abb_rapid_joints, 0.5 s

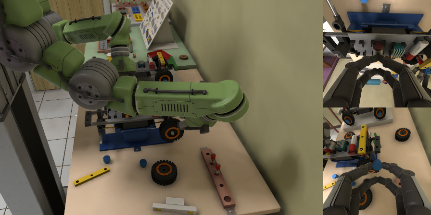R joints 19 0 46 47 101 -150 55, 470 -176 147, -15 66 -73, 98 3 -18, 16, tips 19 -15 146, 18 17 146, -18 6 143, -18 -4 143. L joints -33 -48 58 95 60 -102 -112, 285 -80 173, 1 -57 -82, 100 1 0, 0, tips 18 7 147, 18 -4 144, -18 -5 147, -18 7 147. Torso joints 823. Base. Camera 281 -809 670, 14 80 -58, 99 -17 0
T_ROB_R: MoveAbsJ [18.6,0.3,45.6,47.4,100.7,-149.8,54.7], vmax, fine, tool0;
T_ROB_R: g_MoveTo 15.8;
T_ROB_R: Set_thumb [18.6,-14.9,146.3];
T_ROB_R: Set_index [18.4,16.9,146.5];
T_ROB_R: Set_middle [-18.4,6.5,142.8];
T_ROB_R: Set_ring [-18.4,-4.3,142.7];
T_ROB_L: MoveAbsJ [-33.4,-47.9,57.9,94.7,59.8,-101.7,-112.4], vmax, fine, tool0;
T_ROB_L: g_MoveTo 0.0;
T_ROB_L: Set_thumb [18.3,7.5,146.6];
T_ROB_L: Set_index [18.4,-4.1,144.1];
T_ROB_L: Set_middle [-18.4,-4.5,147.3];
T_ROB_L: Set_ring [-18.4,6.9,147.1];
Set_torso [822.6];
Set_base [0.0,0.0,0.0];

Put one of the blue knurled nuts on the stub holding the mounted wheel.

T_ROB_R: MoveAbsJ [29.4,26.8,11.9,26.8,108.8,-138.6,19.5], vmax, fine, tool0;
T_ROB_R: g_MoveTo 0.8;
T_ROB_R: Set_thumb [18.6,2.5,138.5];
T_ROB_R: Set_index [18.4,-9.1,134.4];
T_ROB_R: Set_middle [-18.4,-7.8,135.1];
T_ROB_R: Set_ring [-18.4,10.4,135.0];
T_ROB_L: MoveAbsJ [-33.2,-47.2,56.7,93.7,59.4,-100.6,-113.8], vmax, fine, tool0;
T_ROB_L: Set_thumb [18.5,2.0,143.7];
T_ROB_L: Set_index [18.4,3.4,142.6];
T_ROB_L: Set_middle [-18.4,5.6,142.5];
T_ROB_L: Set_ring [-18.4,-3.3,142.2];
Set_torso [821.7];
